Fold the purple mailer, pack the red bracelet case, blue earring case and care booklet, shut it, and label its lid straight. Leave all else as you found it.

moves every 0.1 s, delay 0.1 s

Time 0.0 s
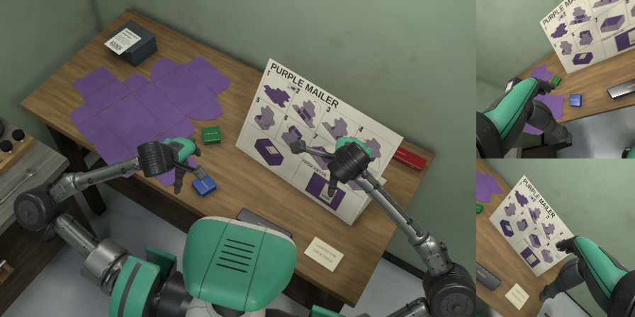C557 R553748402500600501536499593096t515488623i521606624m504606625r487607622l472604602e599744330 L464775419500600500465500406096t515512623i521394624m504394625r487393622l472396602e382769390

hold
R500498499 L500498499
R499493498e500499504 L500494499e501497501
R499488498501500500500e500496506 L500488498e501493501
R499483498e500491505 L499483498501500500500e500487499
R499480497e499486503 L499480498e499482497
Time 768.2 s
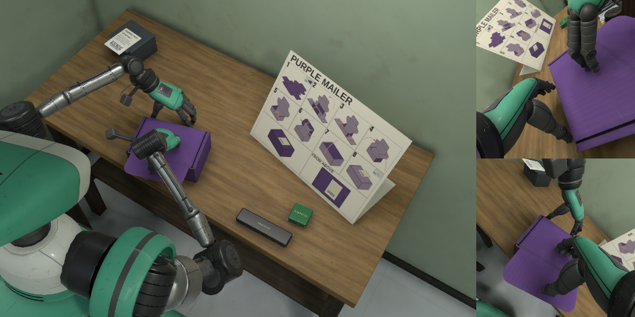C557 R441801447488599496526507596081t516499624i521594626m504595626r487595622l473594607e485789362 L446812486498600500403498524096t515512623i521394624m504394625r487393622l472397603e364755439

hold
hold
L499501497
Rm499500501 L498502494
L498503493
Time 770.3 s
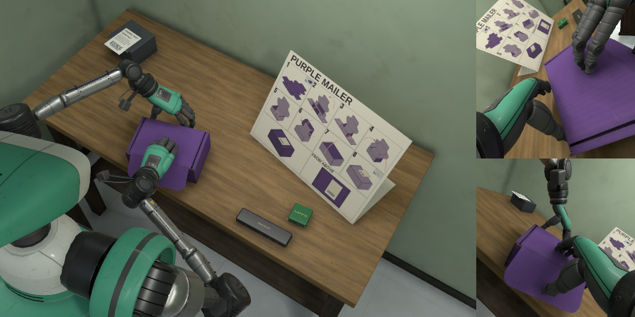C557 R440807446503590544526457586085t514498625i521596625m504599626r487597622l472597606e489794343 L445813483498600500403498524096t516512623i521394624m504394625r487393622l472397603e361756439

Rt501509501i500495501m500498500
Rt501518501i500490501m500495500
Rt502522500i500489501m500493500
Rt502516500i500492500m500494500
Rt501508500i500496500
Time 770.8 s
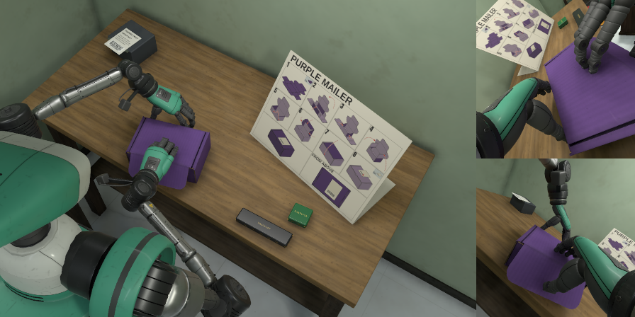C557 R440807446503589545526456586073t514506625i521592626m504597625r487597622l472597606e489794341 L445813483498600500403498524096t514512623i521394624m504394625r487393622l472397603e361756439

Rt501502500i500499500m500497500 Lt501500500
R501504502500500500500t501500500i500501500
R501506503502500499500t501498500i500502500m500499500r500501500l500501500
R501509503505500499500t501495500i500503500r501500500
R502511504506500498500t501488500i500509500m500506501r500505500l500504498
R502512505506500498500t501492499i500504499m500501500r500500499l500501500
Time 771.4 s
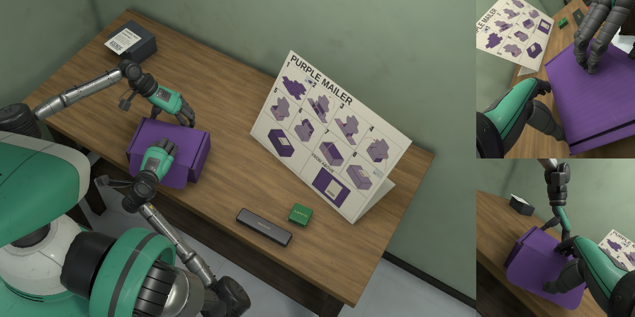C557 R440808447504587549526452584075t514504625i521593626m504596625r487597622l472597606e489795340 L445813483498600500403498524096t515512623i521394624m504394625r487393622l472397603e361756439

R502513505506500498500t501489498i500506499m500506500r500504500l500504498 Lt502500500
R503514505506500498500t501492498r500504500 Lt501500500
R504515507509501497500t501490497i500505499m500507500r500506500l500504498e500500494 Lt499500500
R504512508511501496500t501496499i499500500m500501500r500501500l500501499
R503510507511500496500t500501501m500499501r500499500
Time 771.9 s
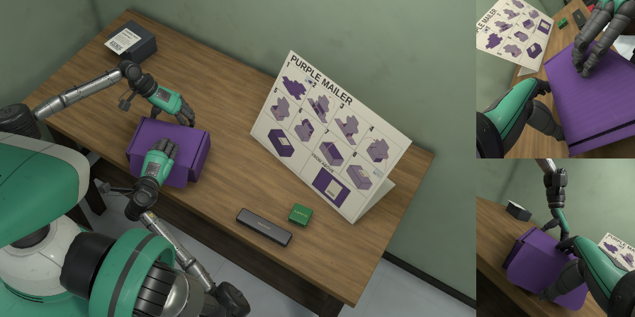C557 R441810449507581559524441577096t515487622i521603625m504605625r487604622l472602604e489795338 L445813483498600500403498524096t515512623i521394624m504394625r487393622l472397603e361756439

R503506507510500497500t500506502i499497501 Lt501500500
R502502505507500498500t500511503m500496501r500497500l500499501 Lt502501500
Rt500513505i500495502m500499501r500498500l500501500 Lt503501500
Rt499512504i500493502m500497501l500497502
Rr500498501l500496502 Lt504500500i503500500
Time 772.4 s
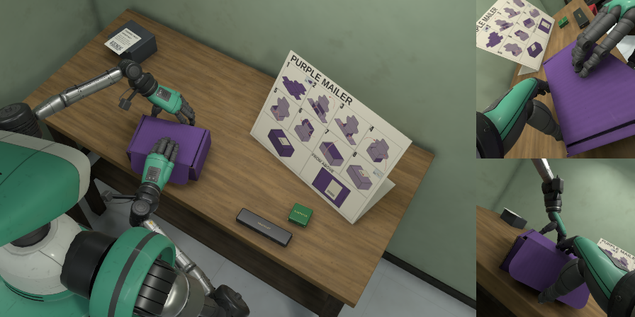C557 R441811451510572569520430569096t516484622i521603625m504605625r487603621l472602604e488795336 L445813484498600500403498523096t513513623i519394624m504394625r487393622l472397603e361756439

Rt499511503m500497500r500497501
Rr500498500 Lt504499500
Rt500510503r500499500 Li503499500
hold
Rm500499500r500498500 Li504498499
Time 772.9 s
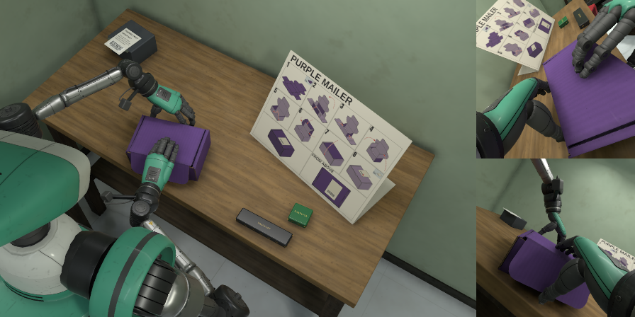C557 R441811451510571570520430568096t515484622i521602625m504604625r488602621l472598606e488795336 L445813484498600500403498523096t515512623i520395625m504394625r487393622l472397603e361756439

Rr500499500
Rr500499500
Rr500498501 Lt502499500i503497499
Rt501510503 Lt502498500
Rt501508503i499496501r500499500 Lt502497501
Ri499497501 Lt504497501i503497499
Rt500507503
Rt500511503i500495501m500498501r500498500 Lt503498500i503497499
hold
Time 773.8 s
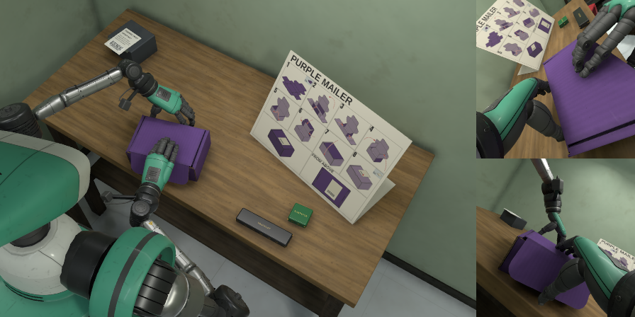C557 R441811451510571569520430569096t516483621i521602626m504604625r488602621l472598606e488795336 L445813484498600500403498523096t516509623i521394624m504394625r487393622l472397603e361756439

Rt500511504 Lt502499500
Lt502499500
Rr500498501
hold
Rt500510503 Li502499500
Rr500499500
hold
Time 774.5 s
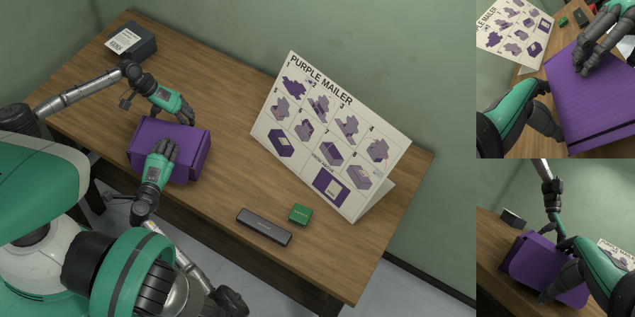C557 R441811451510571570520430568096t516484622i521601625m504604626r488601622l472598606e488795336 L445813484498600500403498523096t515508623i521394624m504394625r487393622l472397603e361756439

hold
hold
Rr500498501 Li502499500
hold
hold
Rr500499500
Rt500508503i499497501m499499500
hold
Rt500507502
Rt500510503i500495501m500498500
hold
Ri500496501
Li501500500
hold
Lt503500500
Rt499509503m500499501
Rt499508503i500497501 Lt503500500
Ri500496501m500498501
Rt500510503i500495501 Li502499500
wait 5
Li503499499
hold
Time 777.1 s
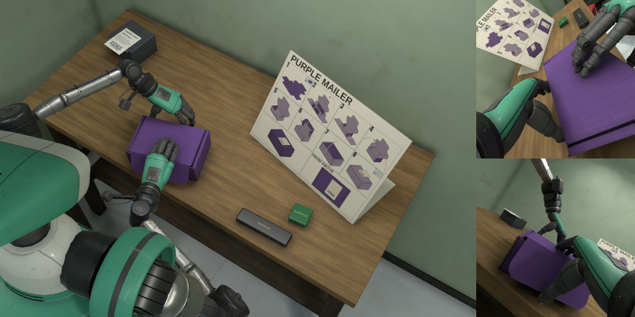C557 R441811451510571569520430569096t516484622i521601625m504604626r487602622l472598606e488795336 L445813484498600500403498523096t516508623i521395624m504394625r487393622l472397603e361756439

Li503498499
Rt500508503i499497501m500499500 Lt503501500
Rt500507503
Rt500506502i500498500m500499500 Li502497500
Rt500511503i500495501m500498500
Rt500511504
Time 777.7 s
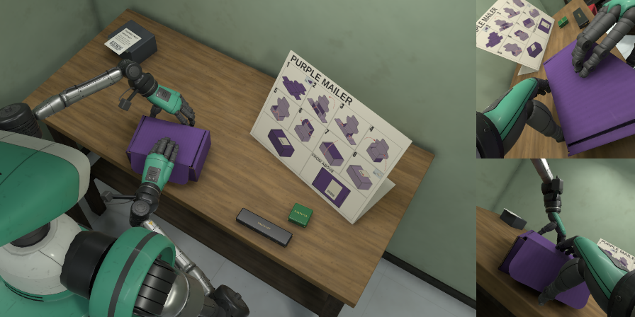C557 R441811451510571569520430569096t515483621i521602625m504604625r487601622l472598606e488795336 L445813484498600500403498523096t516507623i521395624m504394625r487393622l472397603e361756439

hold
hold
hold
Li502500499
Li501501500
Rt500509503 Li501501500
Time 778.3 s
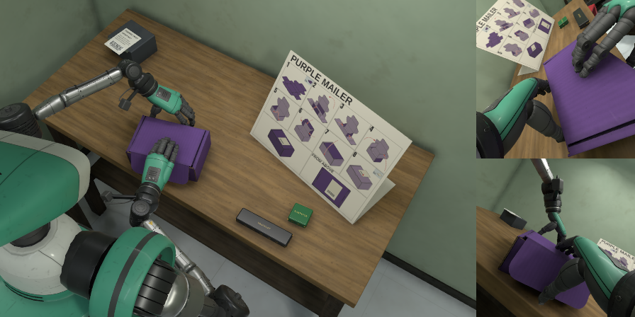C557 R441811451510571569520430569096t516484622i521602625m504604625r487602622l472598606e488795336 L445813484498600500403498523096t516508623i521394624m504394625r487393622l472397603e361756439

Li501502501
Li501503501
Li501504501
Li502505501
Li502505502
Li502506502
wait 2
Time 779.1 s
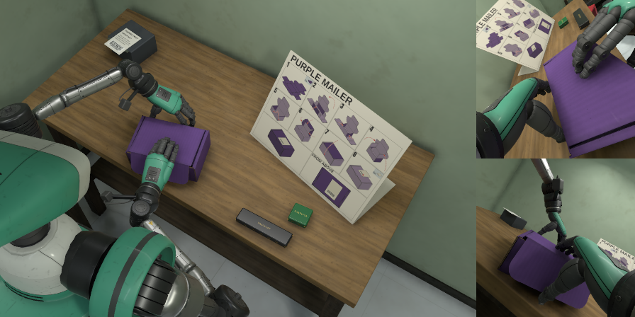C557 R441811451510571569520430569096t515484622i521601625m504604625r488602622l472598606e488795336 L446813484498600500403498523096t516509623i521401626m504394625r487393622l472397603e361756439

hold
Li502504501
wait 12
Li502502501
hold
hold
hold
Li502502500
Li502501500
Li502499499
hold
hold
Li502501501
Li502502501
Li502501501
Li502501500
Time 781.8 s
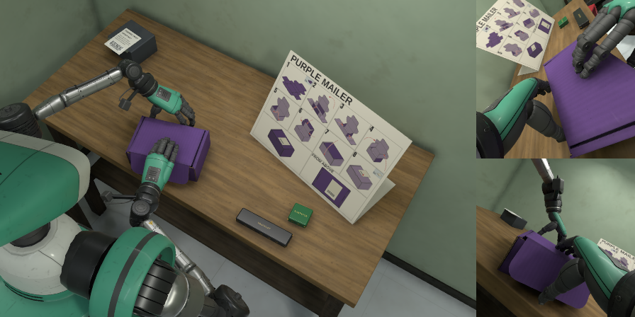C557 R441811451510571569520430569096t515484622i521601625m504604625r488602622l472598606e488795336 L445813484498600500403498523095t517508623i521402626m504394625r487393622l472397603e361756439

Li502500500
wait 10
Li502500500
hold
hold
hold
hold
hold
hold
hold
hold
hold
Li501500500
hold
hold
hold
hold
Li502501500
hold
Rt501510503i499496501m500498501
Li502501501
Li502500500
Li502501500
Rr499498501
Li502501501
Li502501500
Rr500499500
Rt500509503m499499500r501500500 Li502501500
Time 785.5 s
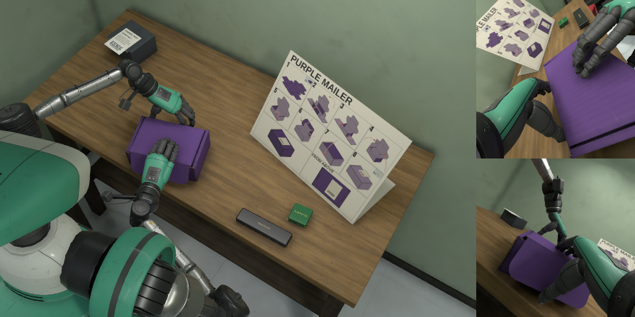C557 R441811451510571569520430569096t516484622i521601625m504604626r487601622l472598606e488795336 L445813484498600500403498523095t517508623i521403626m504394625r487393622l472397603e361756439

Rt500507503i499497501
Rt500507502i499498500m499500500 Li502501501
Rt500510503i499495501m500498500r499500500
hold
Rt501510504 Li502502500
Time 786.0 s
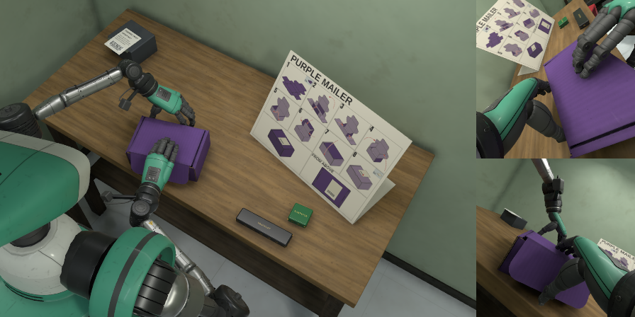C557 R441811451510571569520430569096t515483621i521601625m504604625r488602622l472598606e488795336 L445813484498600500403498523095t517508623i521403626m504394625r487393622l472397603e361756439

Li502501500
Rr500499500
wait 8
Li502501500
hold
Li502502501
Li502501501
hold
hold
hold
Li502501500
Li502500500
hold
hold
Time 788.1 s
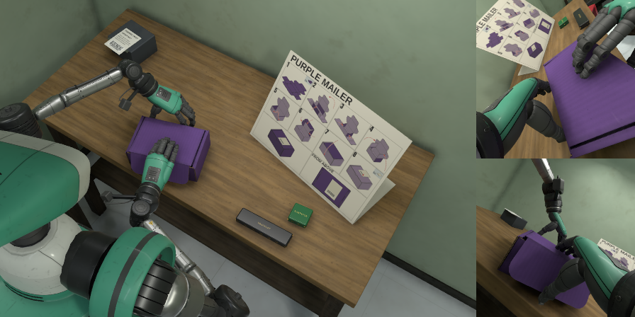C557 R441811451510571569520430569096t515484622i521601625m504604625r487602622l472598606e488795336 L445813484498600500403498523095t517508623i521402626m504394625r487393622l472397603e361756439

R502492502497501501500 Li502500500
R503483503493501502500
R503478504491501503500t500509503i500496501 Li501499500
R502479505490501504500m500501500
R502479507488501504500t500508502i500496500m500499500l500499500
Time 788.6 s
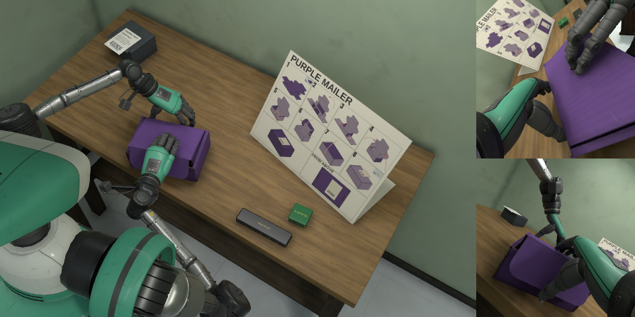C557 R442805452508578562523438575096t516487623i521598626m504602626r487601622l472598606e489795338 L445813483498600500403498523096t517508623i521401626m504394625r487393622l472397603e361756439

R503479509487500504500e501494526
R504479511489500503500t500508502i500497500e501492527 Li501500499
R504481511491500502500t500510503i500495501m500496500r500499500l500498501 Li501499499
R502488507494500502500t499513503i500495500m500496500
R501495503t499513502i500496500m500496500
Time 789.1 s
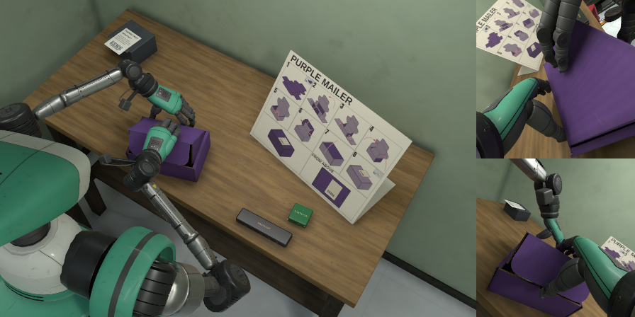C557 R443796456503589546526455585087t516494625i521592626m504599625r487601622l472596606e489792350 L445813484498600500403498523095t517508623i521401626m504394625r487393622l472397603e361756439

Rt500512502i500496500r500499500l500499501 Li501499500
R500499500t500510501i500493500m500497500r500498500l500498501 Lt500501500i501501501
Rt500509500i500491500m500497500 Li501502501
Rt500510500i500491500m500497500r500498500l500498501 Lt499501501i500503501
Rt500511500i500489500m500497500r500498500l500498501 Lt498502500
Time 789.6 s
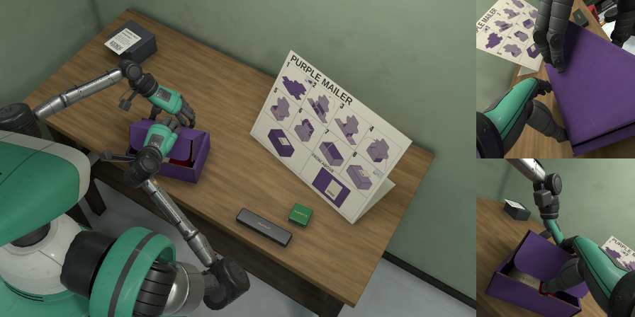C557 R443795456503589545527456586075t515502626i521591626m504594625r487599622l473593608e489792351 L446813483498600500403498524096t518509623i522401626m504394625r487393622l472397603e361756439

R499500499t500508500i500492500l500497501 Lt498503500
Rt500504500i500494500 Li500495499
Rt501501500i500496501m500499500r500499500 Lt499501500i500492498
Rt501499500m500501500
Rt501499500i500497500
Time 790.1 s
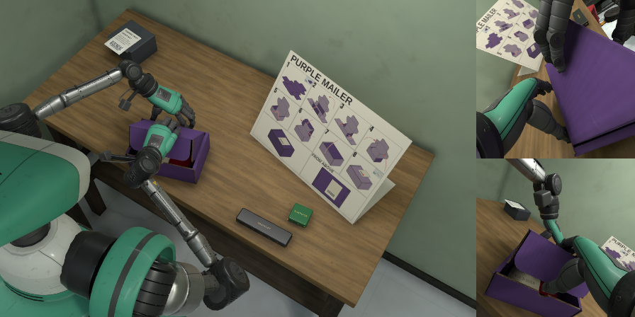C557 R443795456503589545527456586076t515502625i521591626m504594625r487597622l473590609e488792351 L445813483498600500403498524096t515512623i522396625m504394625r487393622l472397603e361756439

Rt501499500i500498500
Rt500499500
R500499500i500499500m500501500
hold
hold
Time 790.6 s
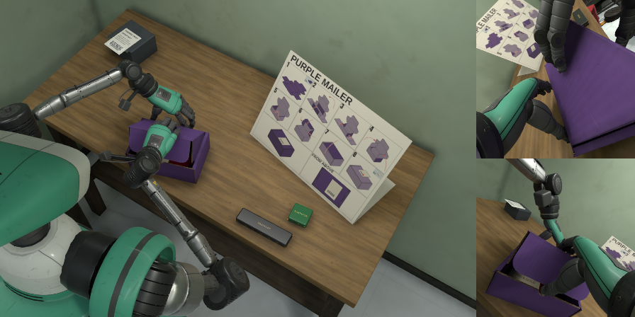C557 R443795456503589545526456586081t515497625i521591625m504595625r487596622l473590609e488792351 L445813483498600500403498524096t515512623i521395624m504394625r487393622l472397603e361756439

R502500507498500500500t500501500
R504501513495500501500t500506501i500496500m500499500
R505503516493500502500t500515501i500493500m500497500r500498500 Li500499500
R505504514492500503500t500523501i500491500m500495500
R503502509494500502500i500491501r500497500
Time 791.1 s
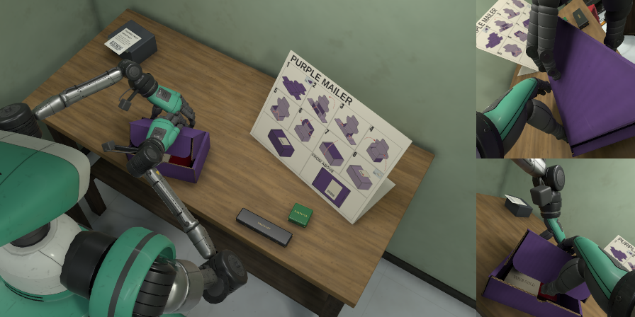C557 R444796460501593537527464589074t516502625i521588625m504593625r487595622l473590609e487791356 L445813483498600500403498523096t515512623i521395624m504394625r487393622l472397603e361756439

Rt500512499i500491500m500495499l500497500
Rt499503499i499492500m500496500l500495500
Rt499499499i500494500m500499500r500499500
R500503499500500500500i500492500
R500508496507500498500t500505500i500490500m500499500r500498500
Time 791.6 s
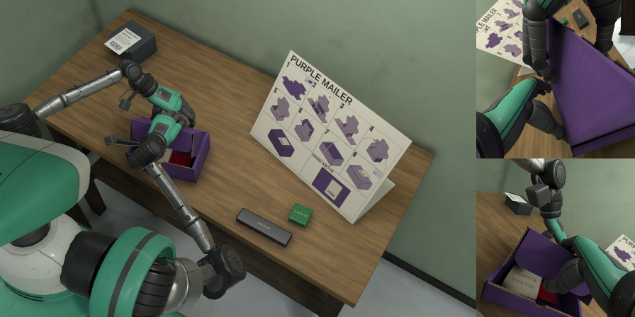C557 R445796462500594535528467590065t516507625i521586625m504589625r487593622l473585609e487790358 L445813483498600500403498524096t515512623i520395624m504394625r487393622l472397603e361756439

R498511494512500496500t500508500m500498500 Li501498499
R498509494509500497500i499492500r500498500
Rt499507500i499494500r500498500
Rt499505500i499495500 Li501497499
Rt500503500i500496500m499500500 Li501496499
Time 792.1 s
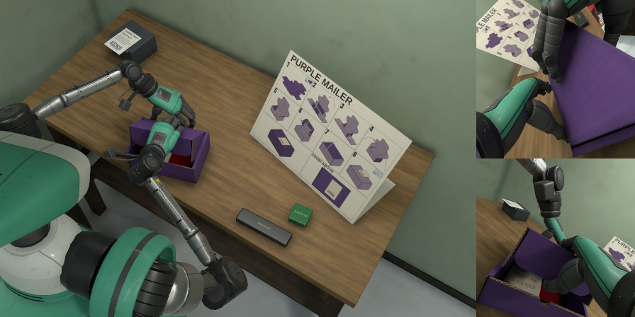C557 R444798461503588547526454585064t516508625i521585625m504588625r487590622l473585609e487792352 L445813483498600500403498524096t515512623i521397625m504394625r487393622l472397603e361756439

R500503499500500499500t500501500i500497500m500501500r500499500 Li501496498
R500508497506500497500t499500500i500498500 Li501497499
R499513495513500496500i500497500e503505481
R499515495516500495500t500503500i500494500r500499500
R499514495515500495500t500508500i500492500m500498500r500498500
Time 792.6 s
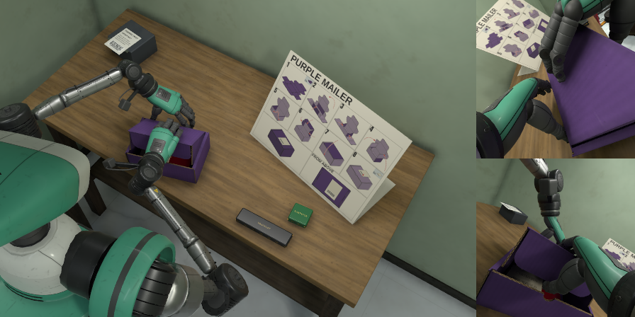C557 R444801460507581558524443578067t515506625i521586625m504589625r487589622l473585609e488793348 L445813483498600500403498523096t515512623i522392623m504394625r487393622l472397603e361756439

R498510496510499497500t500512500i499491500m500497500 Li500501500
Rt500508500i499493500m500498500r500498500
Ri499491500m500496500l500496500 Li500501500
Rt500502500i500493500m500497500
R499502499498500500500t501503500i500490500m500497500
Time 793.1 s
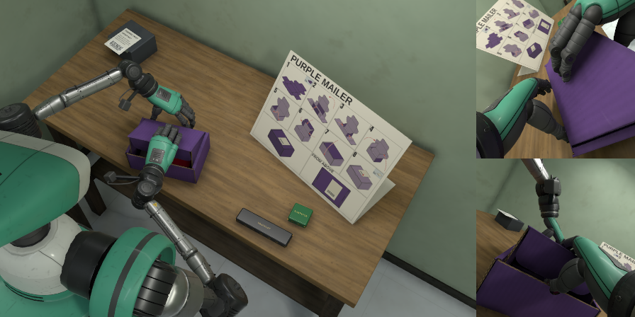C557 R444804460510573567522433571060t515511625i521585625m504587625r487587622l473583609e487795342 L445813483498600500403498524096t515512623i522393624m504394625r487393622l472397603e361756439

R500500500493501502500t501509499i500486499m500495499r500498500 Li499501501
R500498500487501504500t501519498i499481498m500492499r500497500
R500497500483500505500t502535493i499474496m500488499r500495500
R499497499481500506500t503535492i499473496m500488499r500494500
R499497498480500506500t502520495i500483497l500497501e500493522
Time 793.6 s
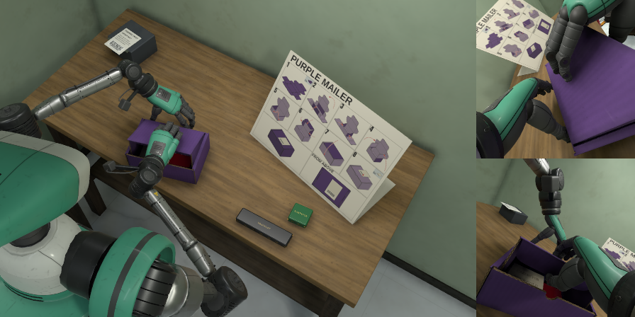C557 R444802459506584553525447581032t516528623i521573624m504578624r488583622l473581609e487794347 L445813483498600500403498524096t515512623i521394624m504394625r487393622l472397603e361756439

R499497498480500506500t500505498i500488498m500494499l500498500
R499499497479499506500t499496502i500495500m500498500r500501500l500500499
R498501496479499506500t499494502i499498500m500499500r500502500l500502499
R498503495481500505500t500496501i499498499m500499500r500503500l500503500
R498504495484500504500m500496500
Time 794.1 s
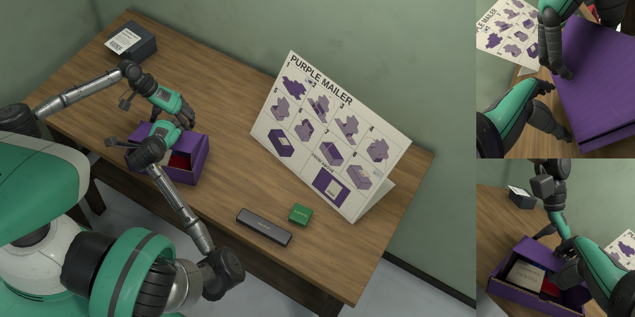C557 R444799458497597525529477593039t516527623i521579625m504583625r488582622l473581608e486790358 L445813483498600500403498524096t515512623i521395624m504394625r487393622l472397603e361756439

R498505496486500504500t501502499i500494499m500495500r500502500l500502500
R498506495488500504500t501500500i500496500m500497500r500505500l500505500
R498506495488500504500t500488501i500503501m500502501r500511500l500507500
R498506495488500504500t500489500i500499500m500497501r500507500l500504500
R498505496488500504500t500485499i500503500m500501501r500507500l500502500
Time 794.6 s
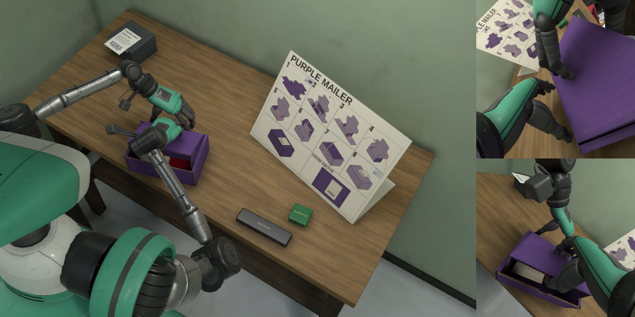C557 R443798456492599509529494595061t515513624i521586625m504591624r487592622l473589609e484789363 L445813483498600500403498524096t515512623i521395624m504394625r487393622l472397603e361756439

R499503497488500504500t500483499i500510500m500507501r500509500l499509497
R499502498t500484499i500512500m500508501
Rt500491500i500506500m501508501r500503500l500505498
Rt500502501m501506501r500498500
R500500500499500500500t500506501m500504500r500496500
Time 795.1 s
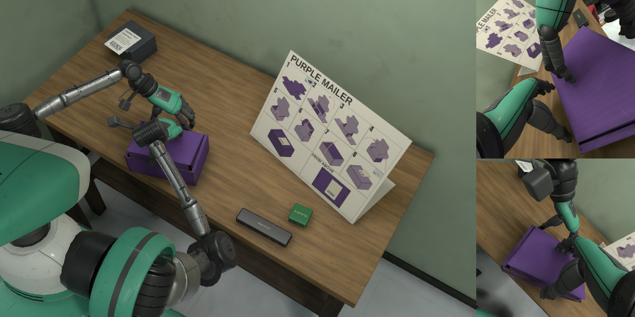C557 R442799454488599497529506595092t515492623i521596625m504601626r487601622l472597606e482788367 L445813483498600500403498524096t515512623i521395624m504394625r487393622l472397603e361756439

Rt500506501r500496500l500499501
Rm500500499r500497500
Rr500498500l500500501
R500501500t500502500i500497500r500498500
R500502501497500501500t500503500m500495500r500497500l500498501
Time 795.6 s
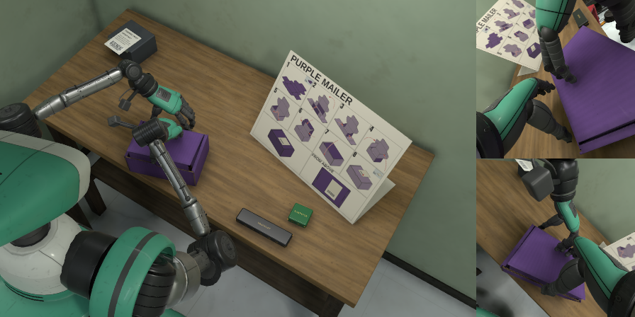C557 R442799454488599496529507595086t515498625i521595625m504603625r487596622l473596607e482787367 L445813483498600500403498524096t515512623i521395624m504394625r487393622l472397603e361756439

R501504501494500502500t500504500i500496500m500492500r500495500l500497501
R501504502494500502500t500501500i501500500m500493501r500497500l500498501
R500504502496500501500t500509501i500495501m499496501r500497500l500498501
R500504502t501525499i500487500m500493501r500498500e504496504
R501503502498500500500t501530497i499484499m500492500e507494503
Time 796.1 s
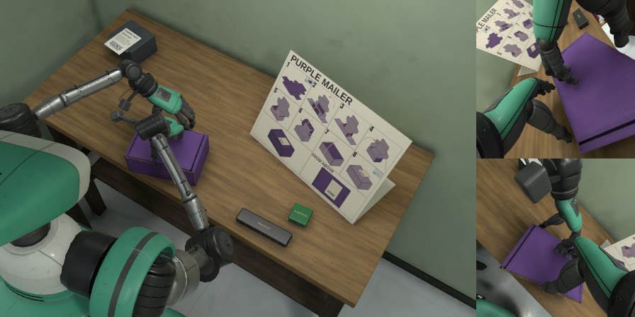C557 R443800455486599490529514595072t516507625i521589626m504598625r488591622l473593608e481786369 L445813483498600500403498524096t515512623i521395624m504394625r487393622l472397603e361756439

R501503502498500501500t502536491i499479497m500486500r500496500l500497501e504496503
R501503502t499487500i500503500m500486500r500493500l499496501
R501503502m500489501
R500502502500500500500t498480503i501506501m500488500r500492500l499494500
R500504500504500499500t499494500i500501500m500492500r500497500l500497500
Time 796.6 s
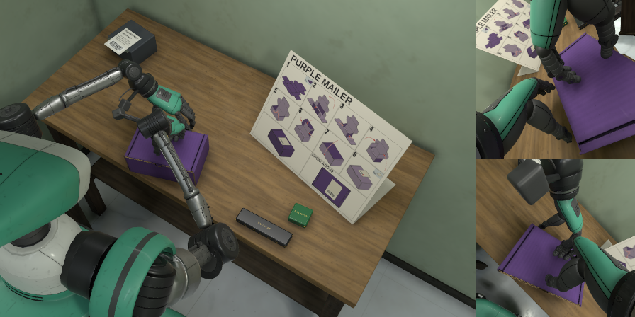C557 R443801457486598489529515595051t515516624i521581625m504582625r488584622l472587609e482784371 L445813483498600500403498524096t515512623i521395624m504394625r487393622l472397603e361756439

R500505499509500497500i500499500m500497500r500498500
R500507498513500496500m500502501l500498500
R500508498514500496500
R500506498510500497500m500505501l500498500
Rm499506501
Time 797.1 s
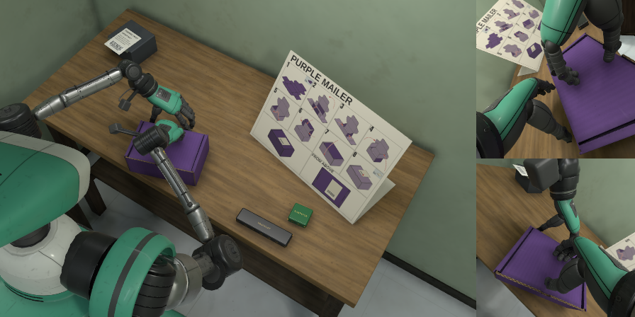C557 R443803457492599508529495596049t515514624i521580625m504575624r488581622l472582609e485788364 L445813483498600500403498524096t515512623i521395624m504394625r487393622l472397603e361756439

Rm499506501
Rm500504501
Rt501501501m500504501
hold
Rm500504501
hold
R500501500m500503501 L500499502
R500493500 L502489507
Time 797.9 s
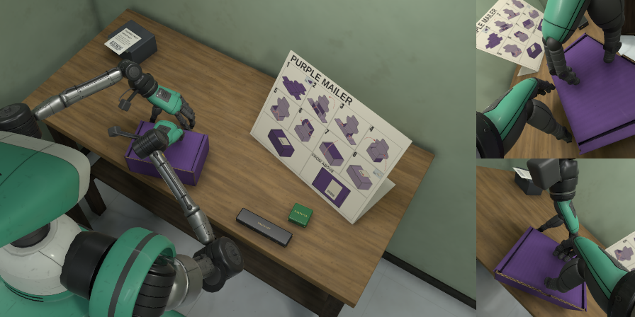C557 R443803457492599509529494595051t515514625i521580625m504580625r488581622l472582609e485788363 L445813483498600500403498524096t515512623i521395624m504394625r487393622l472397603e361756439

R501482499 L503478511
R509472494500498500500m500499500 L503467508
R520470489500495499500m500497499 L500462504500499500500m500501500r500501500
R534476485500491498500 L490462500500496499500
R544484484499488497500 L478468497500492499500t500499500i500501500m500502500r500502500l501500500e461491505
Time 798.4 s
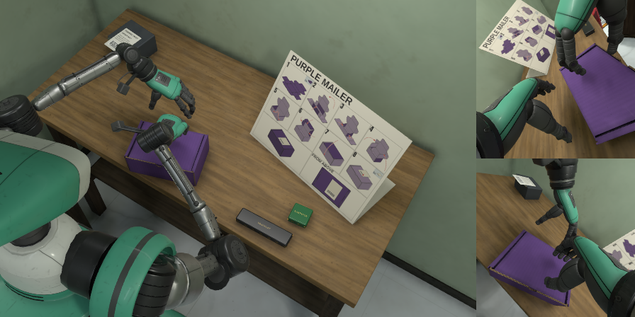C557 R449792454493599509524493597051t515514625i521580625m504581626r488581622l472582609e488786364 L446798487498600500403498522096t515512623i521395624m504394625r487394622l472397603e363751440

R549489483499487497500 L465479494500487499500l500501500
R550490483499487497500 L457487492500484499500t500498501i500502501m500502500r500502500
R550490483499487497500e532483470 L453491490500483498500
R550490484499487497500 L453492490499482498500t500498501i500502501m500502500r500502500l500502502
R550490483499487497500 L453492490499482498500
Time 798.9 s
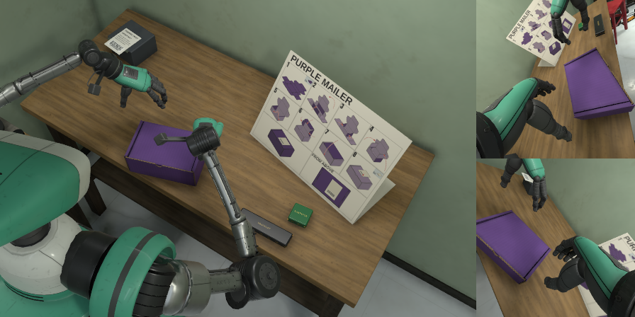C557 R475786445497600506500494600050t515514625i521580625m504580625r488581622l472582609e506779349 L425789483501600501400501496096t515510624i521397625m504397625r487397622l472398603e335749440

R547490484499488498500 L454492491500483499500t500497500i500502500m500503500r500502500l500501501
R529493490500493499500 L454492491500483499500t500493502i500502501m500502501
R510498497500498499500 L454492491499483498500t500498500m500502500r500502500
L453493491499483498500t500496501i500503501m500502500l500501501
L456493492499484499500t500485502i500509502m500505500
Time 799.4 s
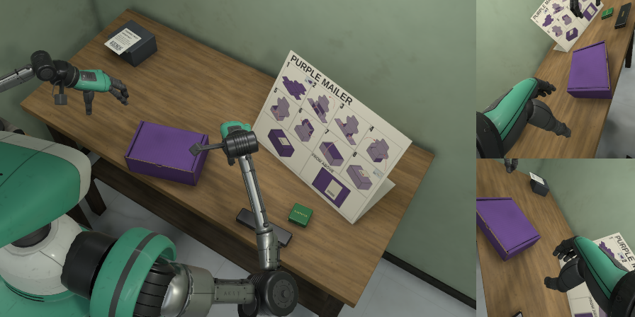C557 R491783439500600506486494599050t515514625i521580625m504580625r488581622l472582609e514773339 L401785478504600502407505464089t515504625i521399626m504400625r487399622l472399604e307745428

L473495494499490500500t500499500i501500500m500501500
L491498498t500490501i500504501m500503500
L500499500500500500500t500509498i500496498m500498500
L501500501
hold
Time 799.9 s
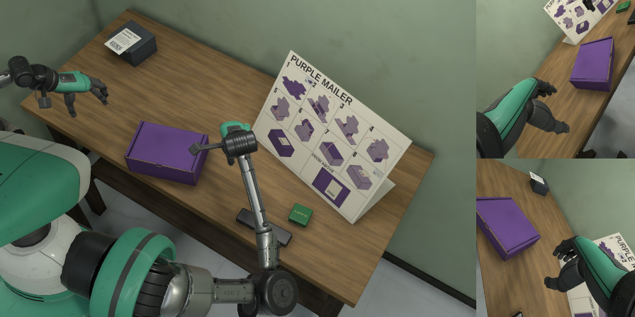C557 R491783440500600505486495599050t515514625i521580625m504580625r488581622l472582609e514773339 L391783476505600503412505453081t515499626i521404626m504402626r487400622l472400605e297740419

Lt500504499
B506507497
B515519493
B524530489
B529535487
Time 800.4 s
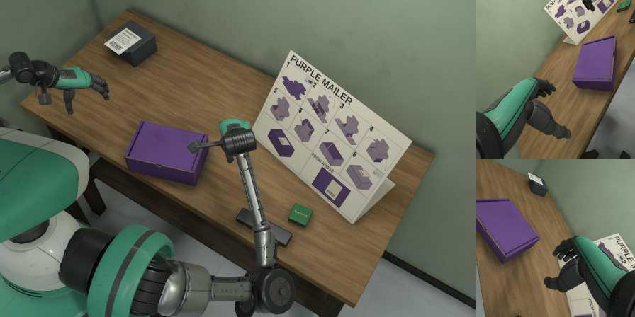C557 R490782443499600506488494599050t515514625i521580625m504580625r488581622l472582609e511773342 L391782481504600503411505454090t515506624i521401625m504401626r487400622l472400605e296740424

B529536486
B525532488
B517522492
hold
hold
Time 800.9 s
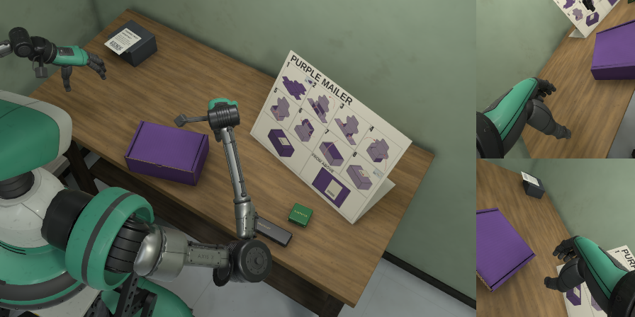C557 R483783459500600505492495600050t515514625i521580625m504580625r488581622l472582609e501773356 L385784501505600502410505457090t515506624i521401625m504401626r487400622l472400605e289740447

hold
hold
Lt500502500i501498500m501498500r500510500l500502501
Lt500504500i502495500m501496500r500533493l502520505
Lt500505499i503495499m502494500r502556467l506551494
